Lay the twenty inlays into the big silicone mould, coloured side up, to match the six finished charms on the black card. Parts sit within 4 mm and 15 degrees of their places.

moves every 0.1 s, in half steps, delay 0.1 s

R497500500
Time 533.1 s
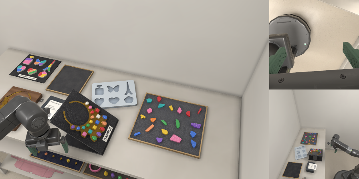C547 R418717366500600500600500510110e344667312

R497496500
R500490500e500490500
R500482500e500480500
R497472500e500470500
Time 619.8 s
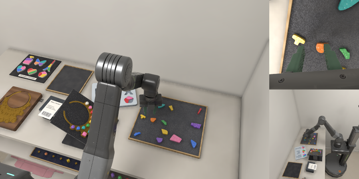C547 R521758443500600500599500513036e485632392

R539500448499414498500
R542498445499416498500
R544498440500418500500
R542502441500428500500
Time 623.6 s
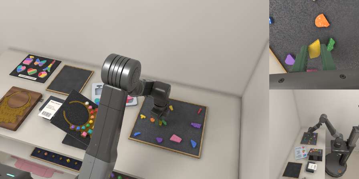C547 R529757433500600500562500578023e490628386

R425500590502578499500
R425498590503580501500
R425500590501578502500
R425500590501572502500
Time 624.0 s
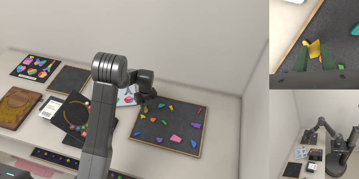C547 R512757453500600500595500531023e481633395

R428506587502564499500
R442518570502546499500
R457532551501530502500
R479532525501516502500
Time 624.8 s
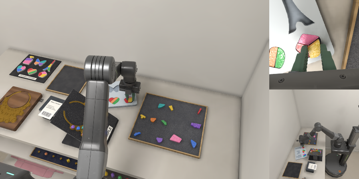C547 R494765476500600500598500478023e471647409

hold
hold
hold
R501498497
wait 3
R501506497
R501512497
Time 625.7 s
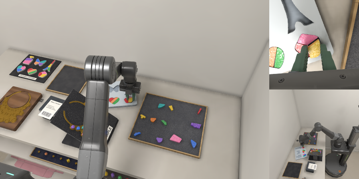C547 R494765476500600500598500478023e471646409

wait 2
R499498498
hold
R499500498500500500510
R499498498500500500509
hold
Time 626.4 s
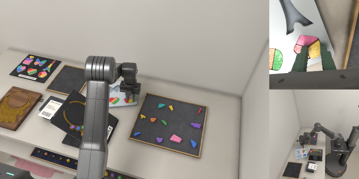C547 R494767475500600500598500478023e471648409

hold
hold
hold
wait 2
R501480497502498499516
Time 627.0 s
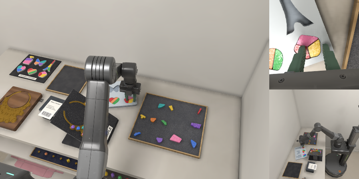C547 R494767475500600500598500478032e471647409

R509462489502492499500
R535458458500478500500
R562466429500462500500
R579480409500448500500
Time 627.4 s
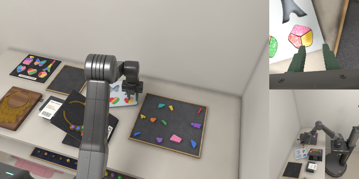C547 R500760470500600500600500490038e473642405

R586492400500436500500
R588498400500428500500
R586498400499424498500
R586498400499424498500
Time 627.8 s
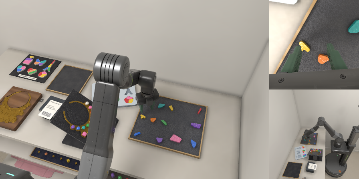C547 R519758448499600501592500539048e483633395

R586498398497424499500
R586500398497428499500
R583500403499436498500
R572500415499450498500
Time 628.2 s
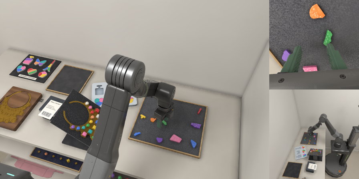C547 R538758426500600500558500582048e495629385

R558502430500464500500
R538506455500480500500
R520508475499490498500
R507506489
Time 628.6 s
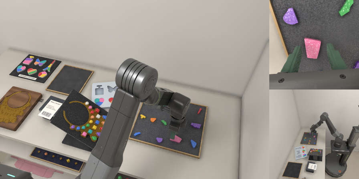C547 R549760413499600500537500593048e503628378

hold
hold
hold
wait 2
R496498499
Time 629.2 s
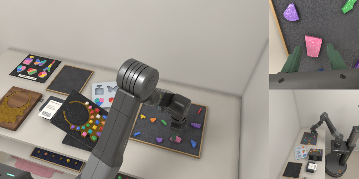C547 R550760412500600500536500593048e504629378

hold
hold
hold
R498506501
R498516501
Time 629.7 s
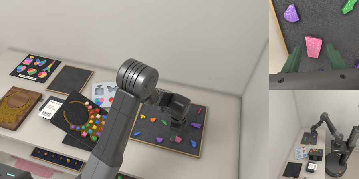C547 R550760413500600500536500593048e504629378

R497524499
R497528499
R497522499
R499514498
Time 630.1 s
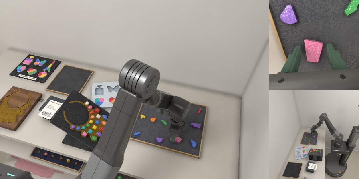C547 R549765413500600500536500593048e506631381

hold
hold
R497498499500500500484
hold
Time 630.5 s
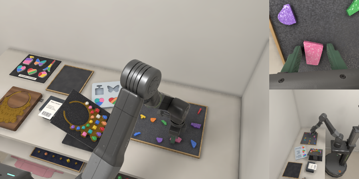C547 R550767413500600500536500593048e507633382

hold
hold
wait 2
R497480499500502500496
R493462504500504500500
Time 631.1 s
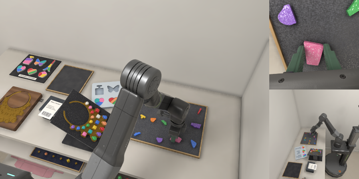C547 R549767413500600500536500593035e507633382

R466454525500518500500
R435456547500534500500
R415470564500546500500
R405488573500554500500
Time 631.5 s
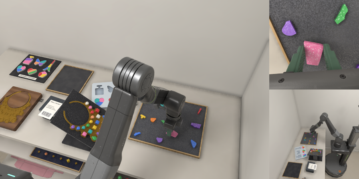C547 R542759418500600500549500587035e499628380

R402498576500562500500
R402500576503568501500
R403498574503574501500
R403498574501578502500
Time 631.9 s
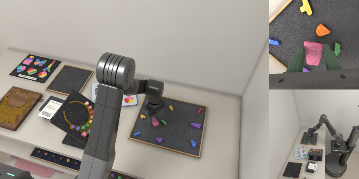C547 R521757435500600500583500556035e486628387

R404498576500580500500
R404500576500580500500
R403500574503580501500
R403498574503580501500
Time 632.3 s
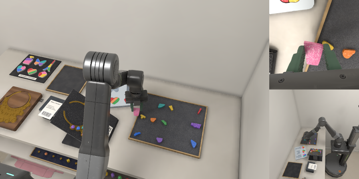C547 R500757452501600499600499499035e474631394

R404498576501580502500
R404498576501576502500
R405500573501572502500
R405500573502568499500
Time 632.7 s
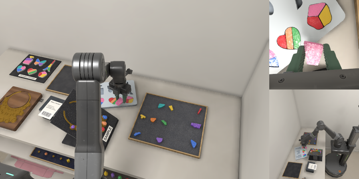C547 R479757469500600500582500443035e462637402

R405500573502560499500
R409504570501552502500
R428518558501540502500
R448532541503526501500
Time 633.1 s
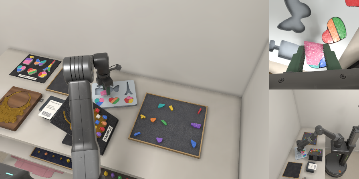C547 R458758486500600500548499412035e451647409

R473534521503512501500
R493526504
R501512497
R501502497500500500500
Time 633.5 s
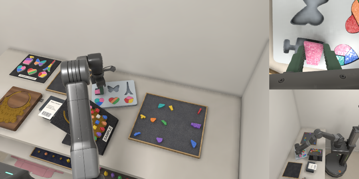C547 R450764492500600500537500407035e447655414

hold
hold
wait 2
R503498497
R505496496
